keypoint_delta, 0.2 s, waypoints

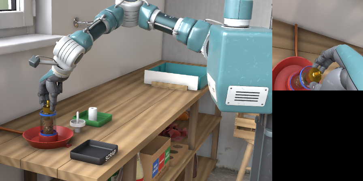R -265 377 1235, -1 100 1, -61 -1 79, 24, tips 13 29 124, 24 69 125, 5 66 124, -10 41 57, -21 40 52. Base. Camera 502, 1 25 97, 100 -4 0

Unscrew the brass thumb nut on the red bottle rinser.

R498500501499499521502499477t508542478i496475490m500480491r499501499l500500500
